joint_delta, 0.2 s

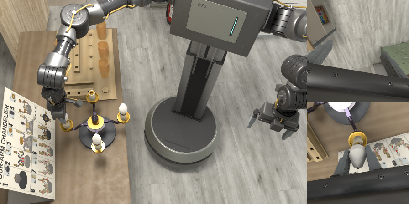R joints 90 40 -104 55 -78 8 171, 610 -469 203, 0 0 -100, 91 42 0, 34. L joints 133 34 -123 105 -75 32 155, 506 291 444, 0 0 -100, 0 100 0, 110. Torso joints 896. Base. Camera 1109 33 1369, -52 -13 -85, -34 94 6

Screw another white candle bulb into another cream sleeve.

R501500496500502503478515 B500500500
